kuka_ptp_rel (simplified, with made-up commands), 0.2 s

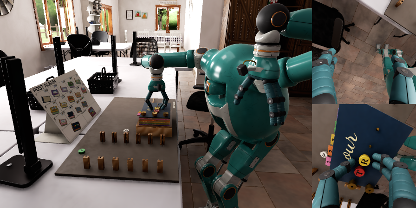R joints 94 58 -56 123 -90 99 85, 408 -121 867, -2 0 -100, -100 1 2, 40, tips 0 -30 145, 12 28 147, -12 27 146. L joints 86 130 -42 120 -55 97 -66, 319 424 1053, 0 0 -100, 0 -100 0, 126, tips 0 75 145, 12 -74 147, -12 -74 147. Torso joints 391. Base. Camera 776 847 1275, -33 -88 -35, -94 35 1

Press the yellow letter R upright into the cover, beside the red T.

R: PTP_REL {A1 0.07, A2 0.00, A3 0.03, A4 -0.15, A5 0.06, A6 0.04, A7 -0.12}
R: GRIP(42.4)
